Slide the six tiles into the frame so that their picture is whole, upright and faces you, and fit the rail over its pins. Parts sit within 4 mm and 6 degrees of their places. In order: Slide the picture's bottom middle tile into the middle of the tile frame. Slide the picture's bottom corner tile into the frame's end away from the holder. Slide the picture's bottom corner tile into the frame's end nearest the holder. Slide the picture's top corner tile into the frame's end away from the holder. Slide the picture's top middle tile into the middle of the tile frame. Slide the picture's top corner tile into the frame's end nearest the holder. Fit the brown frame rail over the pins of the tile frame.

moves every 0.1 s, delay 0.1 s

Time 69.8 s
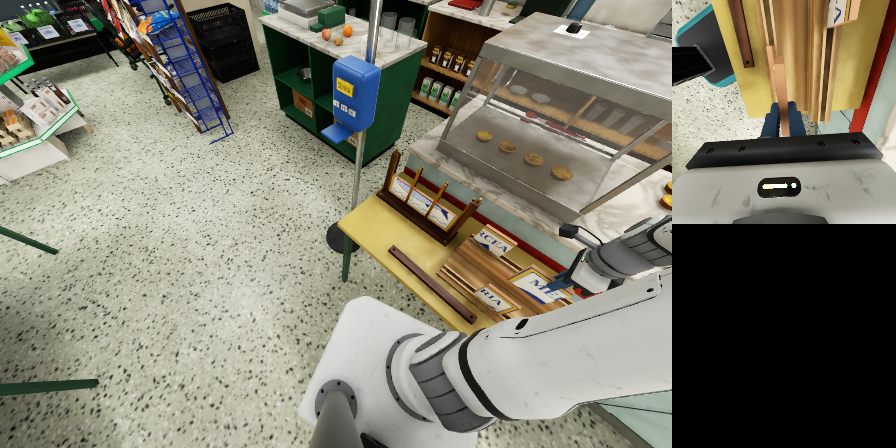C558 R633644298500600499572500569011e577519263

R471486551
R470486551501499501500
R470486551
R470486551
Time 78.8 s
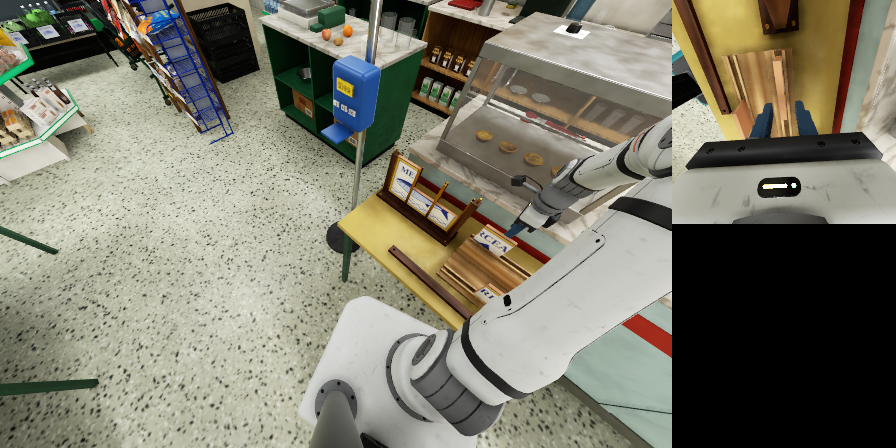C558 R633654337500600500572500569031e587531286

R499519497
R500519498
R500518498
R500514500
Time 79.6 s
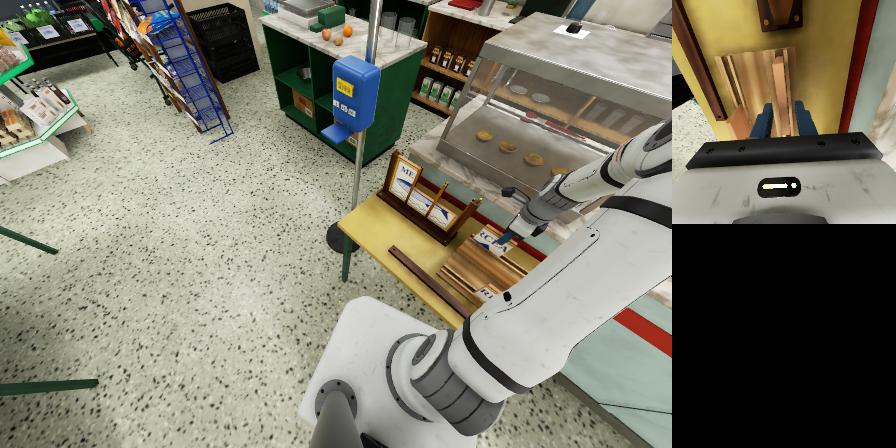C558 R632663336500600500573500569031e591535290

R500499500500500500468
hold
hold
hold
hold
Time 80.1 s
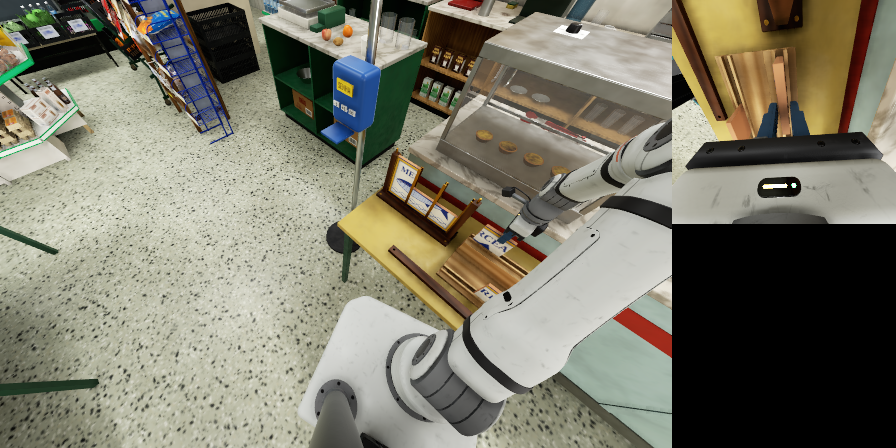C558 R632663336500600500572500569012e591535290

hold
R501499500
R501492500
R500484500
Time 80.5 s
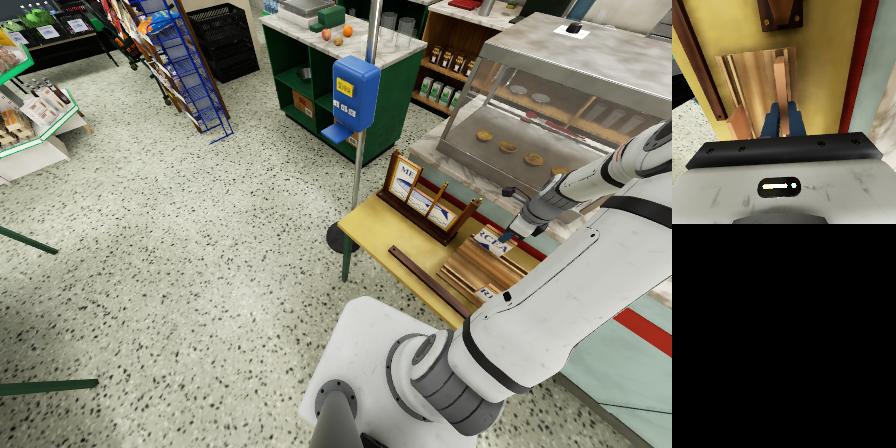C558 R632663335500600500572500569011e591534289

R500479500
R500480500
R500487500
R500493500
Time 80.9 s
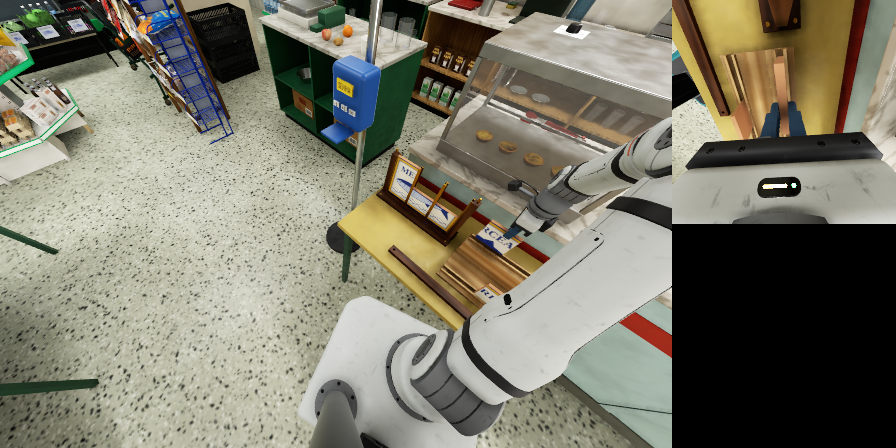C558 R632655336500600500572500569011e588531286

hold
hold
hold
R500487499
R499473500
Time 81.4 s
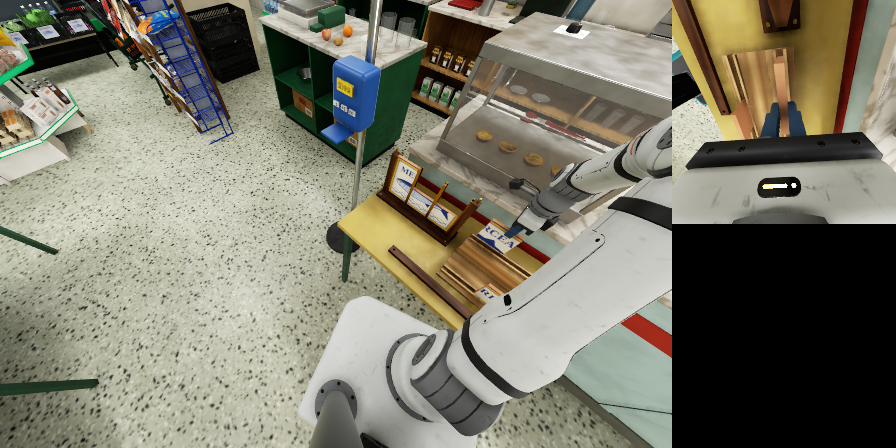C558 R632654335500600500572500569011e587531285

R498457501
R495449504
R492443509
R487444514
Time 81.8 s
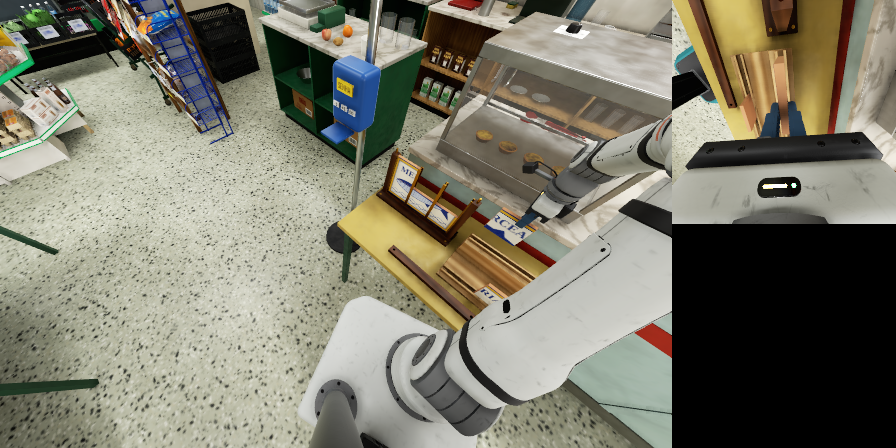C558 R631635337500600500572500569011e580525279

R481449521
R475455528
R469465535
R465474540
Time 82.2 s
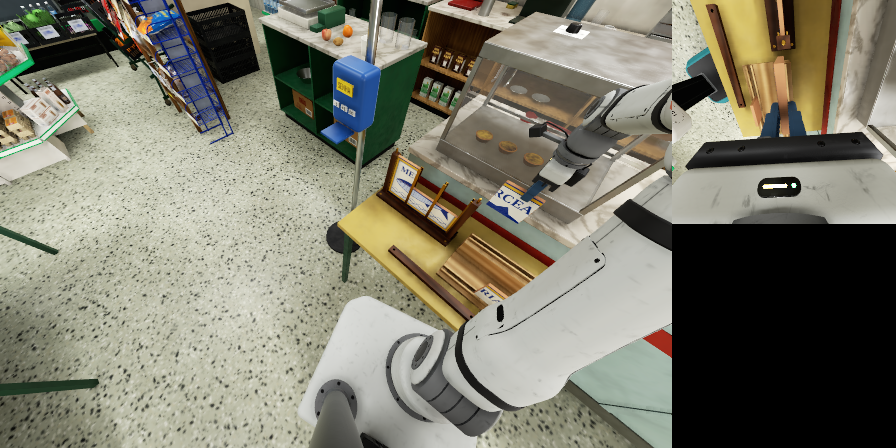C558 R623619346500600500572500569011e574522277

R463485543
R462492545
R461498545
R461501545501499500500
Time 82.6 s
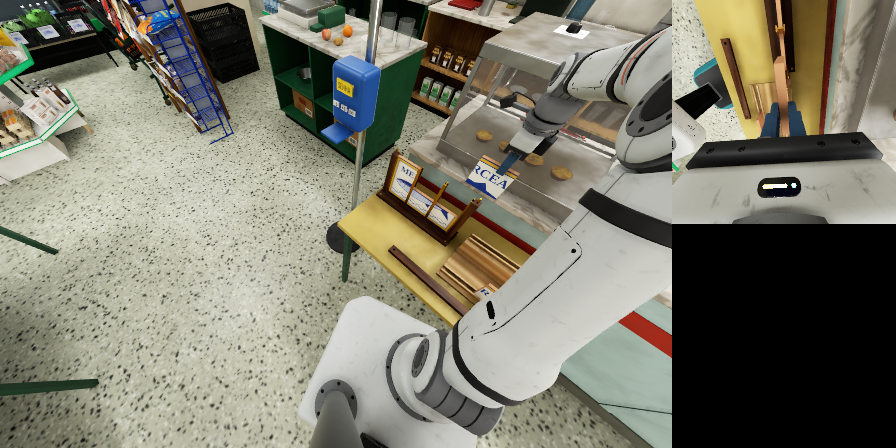C558 R608613363500600500572500569011e569523283

R461503545
R461505544
R464510541500499501500
R469516535
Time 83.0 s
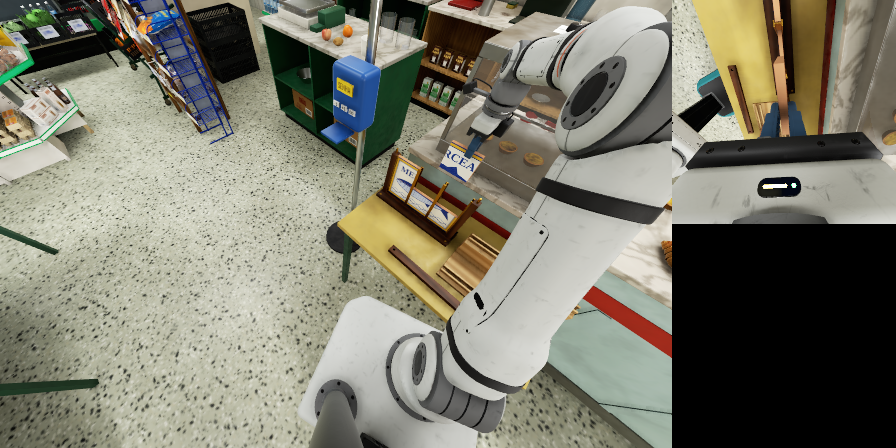C558 R591615382500600500571500570011e565530297

R481520522
R492520510
R499513501
R500507499
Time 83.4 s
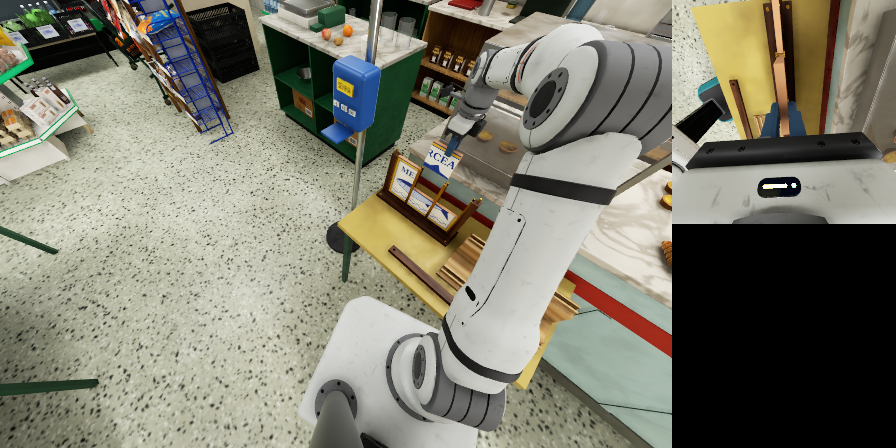C558 R585623388500600500571500570011e564534303

hold
R500500500
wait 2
R500499499
hold
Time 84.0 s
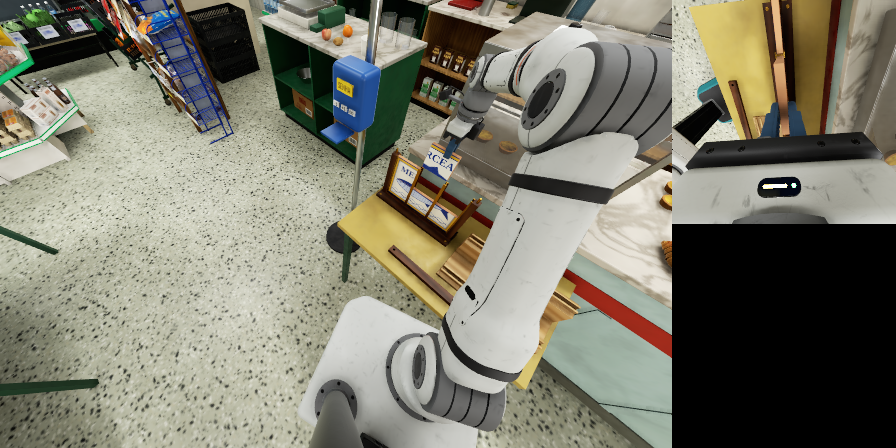C558 R585624388500600500571500570011e564534303

hold
R500502500
R500505500
R500507500
R500507499
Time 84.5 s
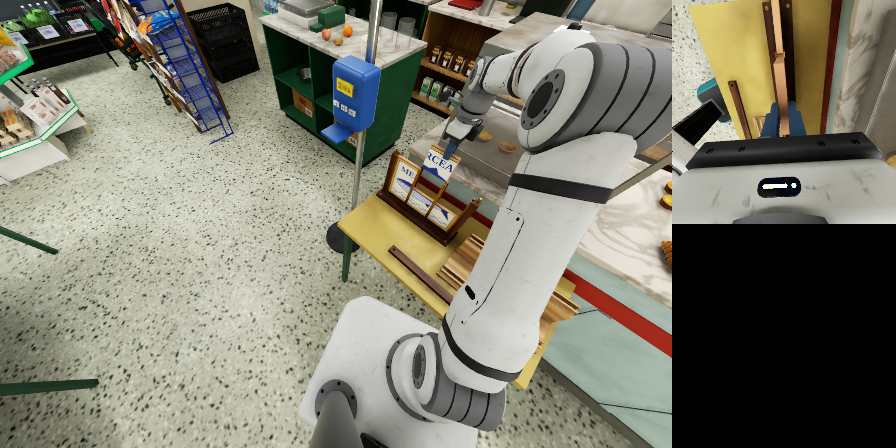C558 R585626388500600500571500570011e564534304

R500507499
R500507500
hold
R500501500
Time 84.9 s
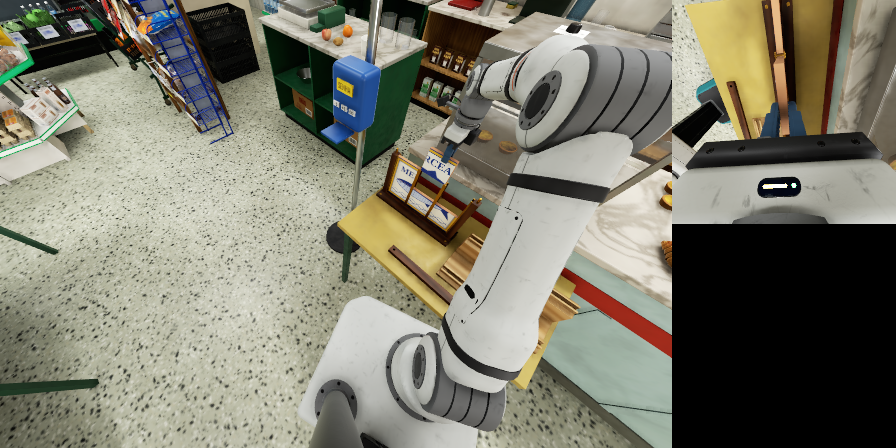C558 R585629388500600499571501570011e564535304

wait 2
R500511500
R500525500
R500540501
R500544501
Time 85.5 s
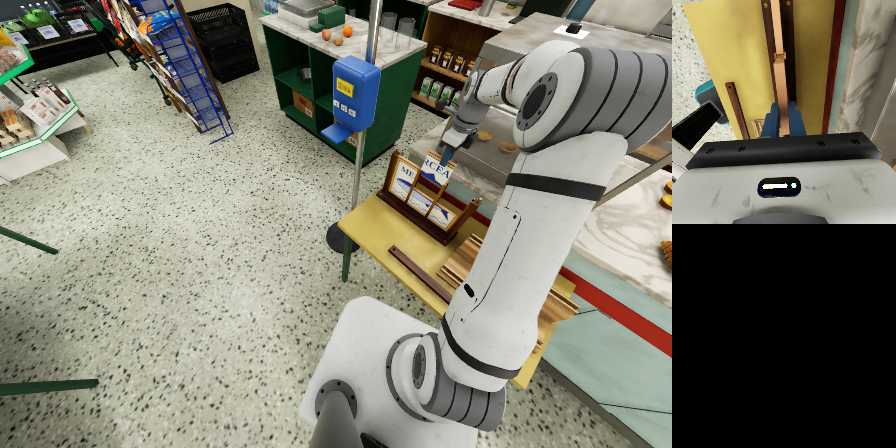C558 R585635388500600500571500570011e565537307

R501540500
R501530500
R501520500
R500515501
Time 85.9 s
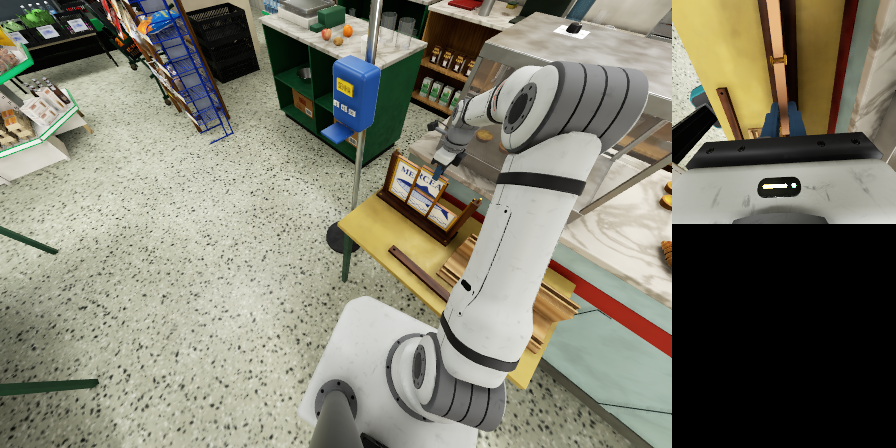C558 R585650388500600500571500570011e567542312

R500509501
hold
hold
R501502501501500500520
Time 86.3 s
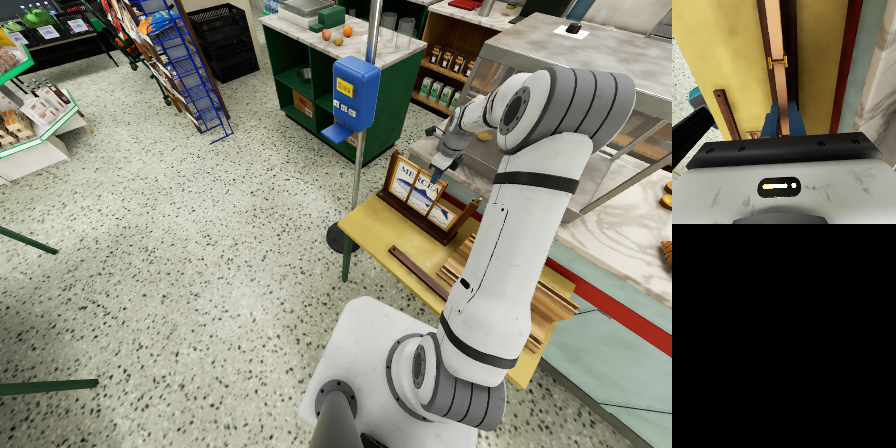C558 R585653388500600500571500570011e567543313

hold
hold
R500500500500500500500
R499499499
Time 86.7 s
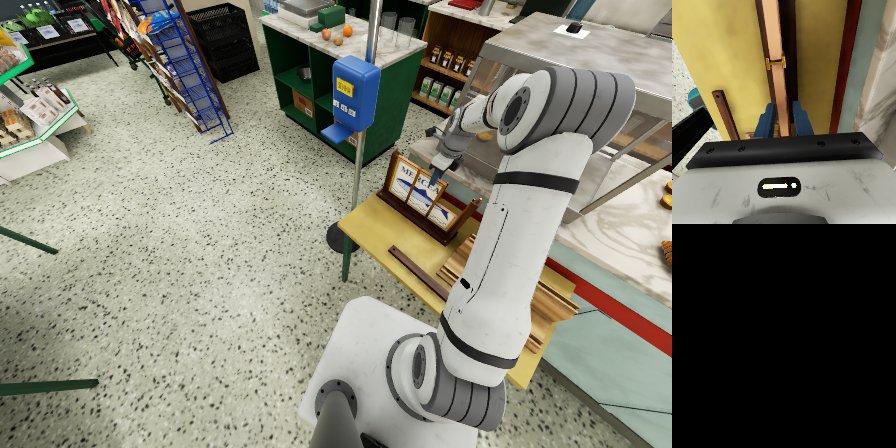C558 R586653388500600500571500570031e567543313

hold
R500493499
R500481499
R502467494
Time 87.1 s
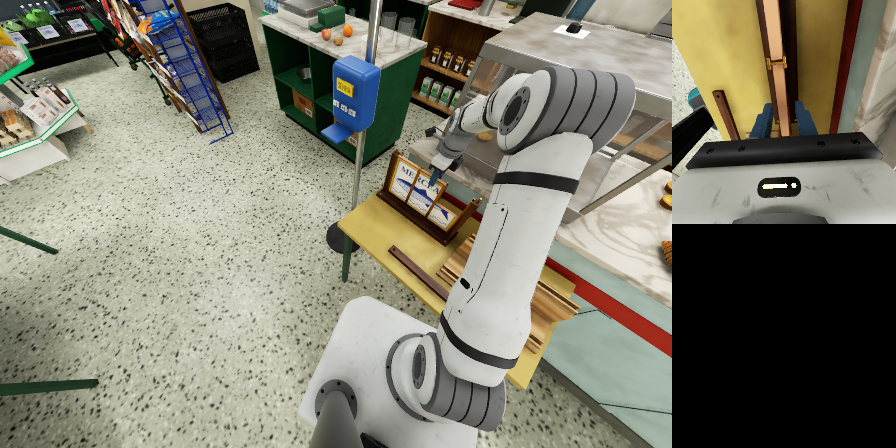C558 R585652388500600500571500570031e566541311

R506458486
R512461473
R518475459
R522494450
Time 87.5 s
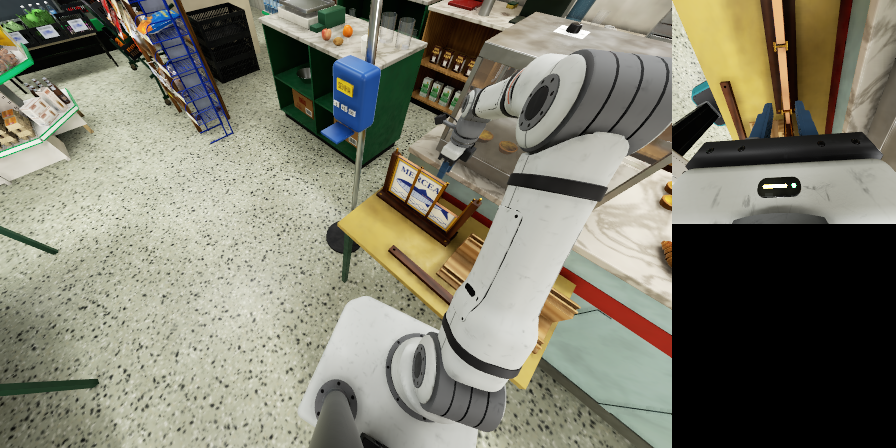C558 R589637381500600500571500570031e566532300

R523508447
R523515448
R523517448
R523517448499501499500
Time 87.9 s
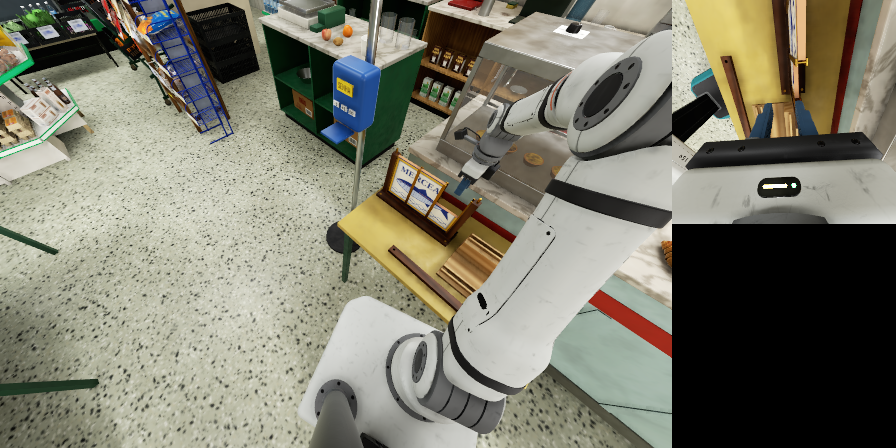C558 R598640360499600501571500570031e569526289

R523518447
R523518448
R523518448
R524517448
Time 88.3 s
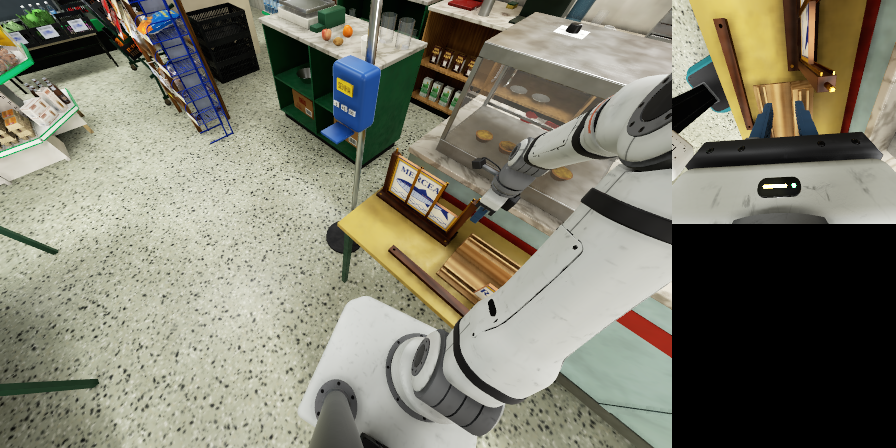C558 R608647340500600500572500569031e573524281

R523517447
R523517447
R523517447
R524517448
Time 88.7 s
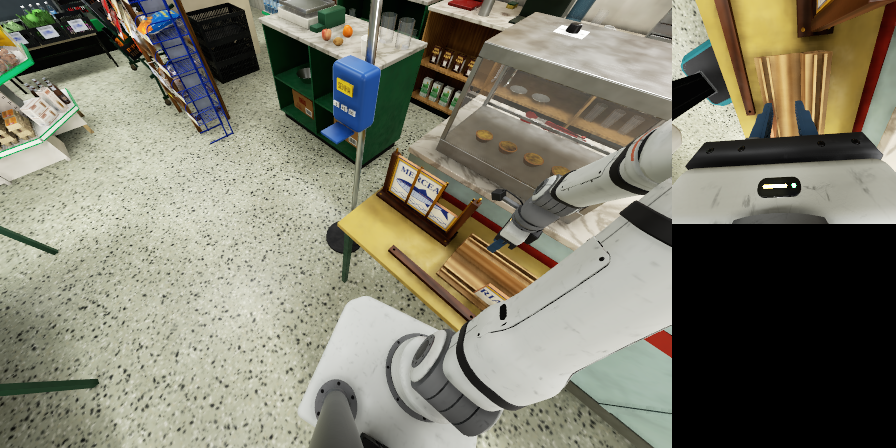C558 R617654319500600500572500569031e579523275

R524518447499501500500
R522521450
R520526456
R515527468
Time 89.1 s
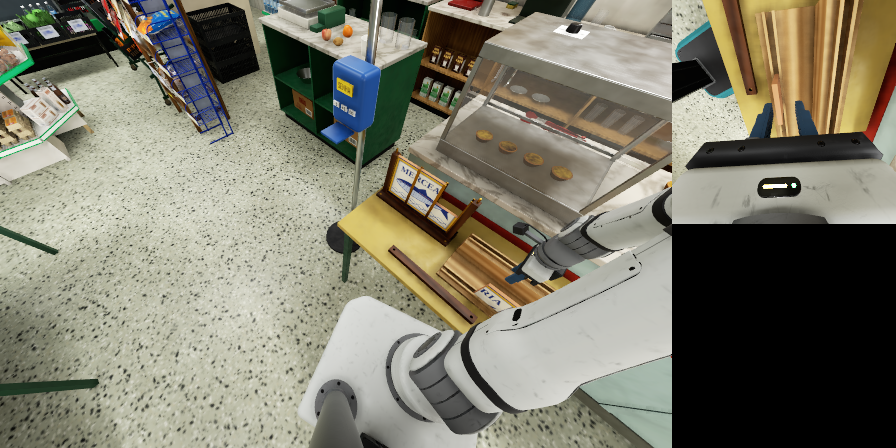C558 R626662299499600500573500569031e588525270

R508526483
R502519495
R500511500
R501504500
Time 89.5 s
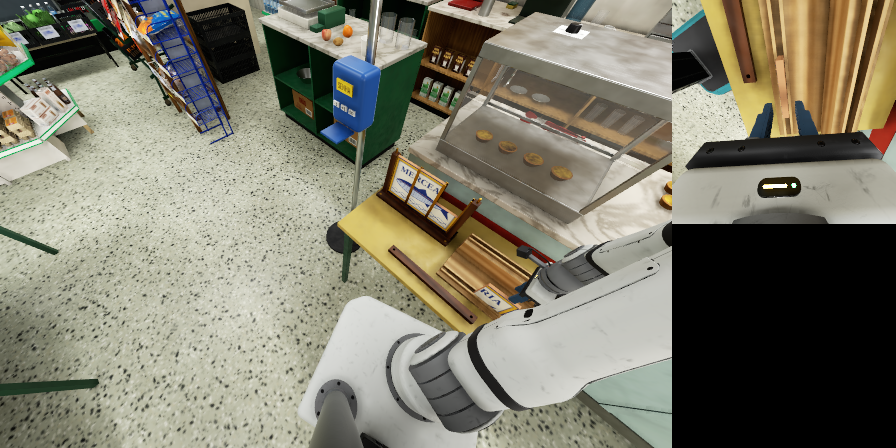C558 R629671292500600500573500569031e595529271

R501501500
hold
hold
R500507499
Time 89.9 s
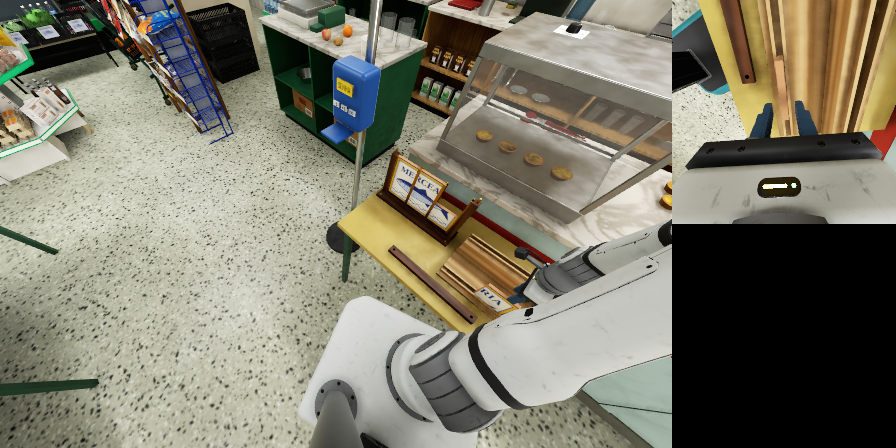C558 R629672292500600500573500569031e595529271

R501514499
R501519498
R502519499
R500517499
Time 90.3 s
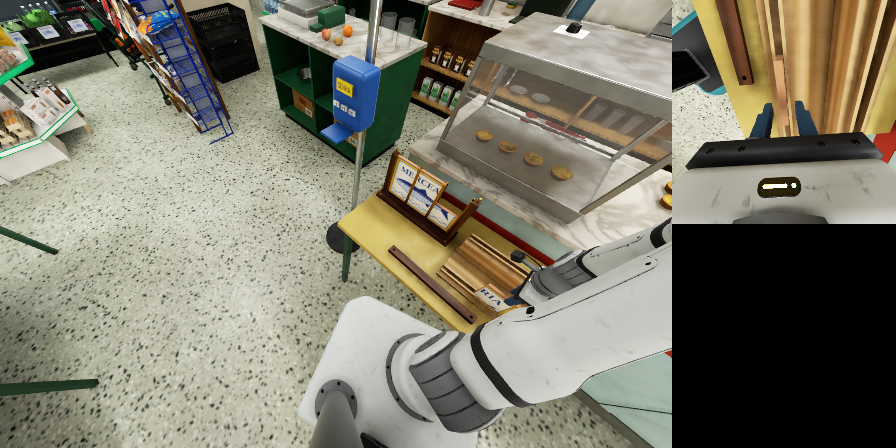C558 R629678292500600500573500569031e600533274

R500515500
R500509500
hold
hold
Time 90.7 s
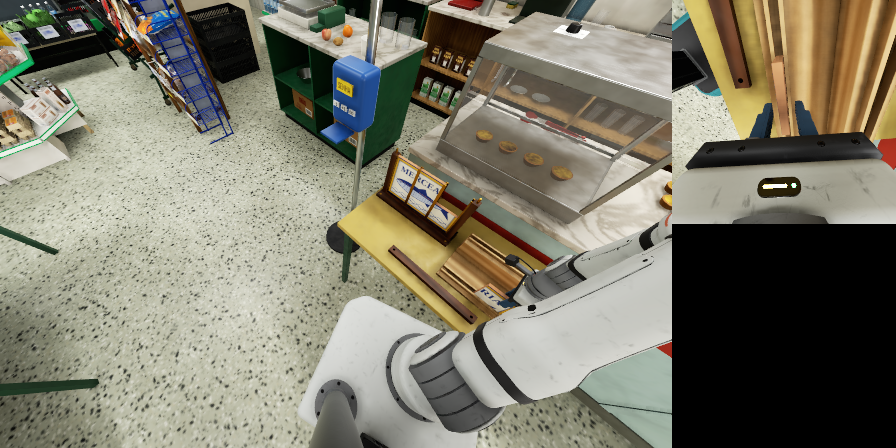C558 R630682292500600500573500569031e603536276

hold
R500500500500500500468
hold
hold
hold
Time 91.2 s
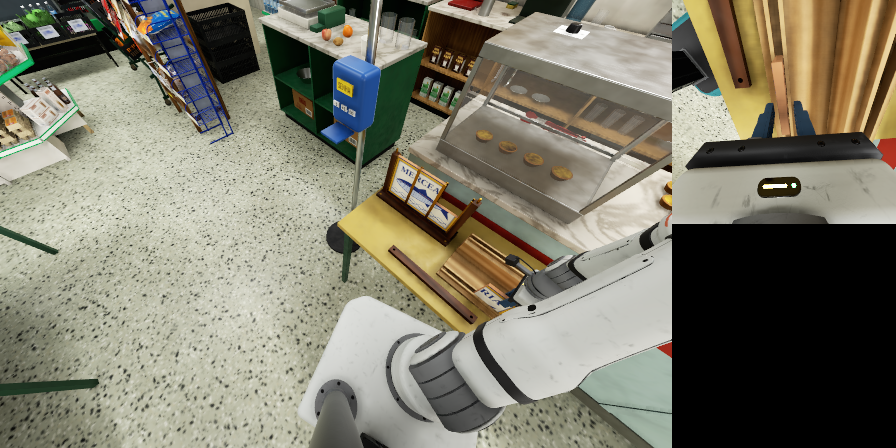C558 R630682292500600500573500569023e603535276

hold
hold
hold
hold
R500495500
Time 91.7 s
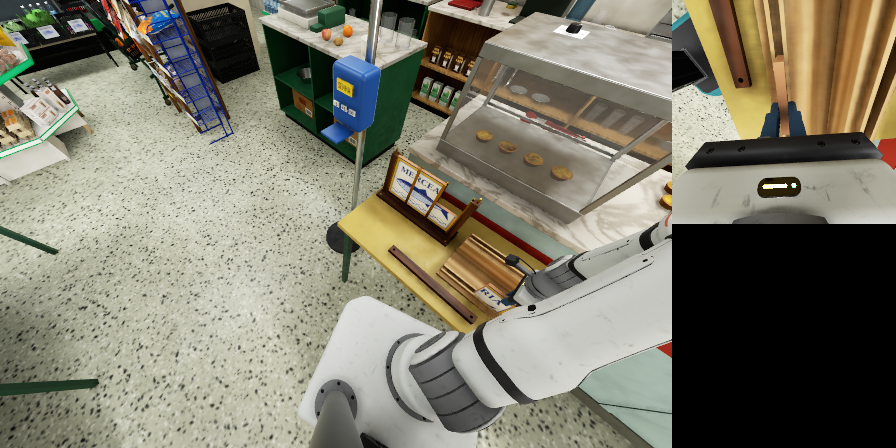C558 R630682292500600500573500569011e603535276

R500488500
R500481500
R500479500
R500483500
